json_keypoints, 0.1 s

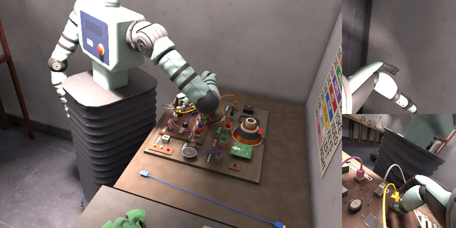R 190 -242 859, -33 -11 -94, -53 84 9, 9, tips 13 24 104, 13 54 105, 6 37 53. L 53 303 710, 94 1 34, -27 -61 74, 81, tips 13 10 103, 18 -89 104, 3 -90 105. Base. Camera -592 -1055 1613, 55 61 -56, 76 -65 4
{"right": {"points": [229.7, -229.1, 971.6, 198.1, -254.0, 857.6, 182.8, -229.6, 860.2], "thumb": [13.1, 24.0, 104.3], "index": [12.8, 53.5, 105.4], "middle": [5.8, 37.5, 53.2]}, "left": {"points": [-59.9, 302.3, 668.4, 39.3, 272.4, 747.1, 66.2, 334.1, 672.3], "thumb": [12.7, 10.4, 103.3], "index": [17.8, -89.1, 104.2], "middle": [3.4, -89.6, 105.2]}, "base": [0.0, 0.0, 0.000]}

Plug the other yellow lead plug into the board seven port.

{"right": {"points": [228.3, -229.4, 973.5, 201.0, -246.8, 857.5, 190.3, -230.0, 859.2], "thumb": [14.9, 38.3, 99.8], "index": [14.8, 40.8, 101.3], "middle": [5.7, 37.0, 53.4]}, "left": {"points": [-60.1, 302.4, 668.2, 38.9, 272.5, 747.1, 66.0, 334.2, 672.4], "thumb": [12.7, 10.2, 103.3], "index": [17.8, -89.0, 104.3], "middle": [3.4, -89.4, 105.3]}}
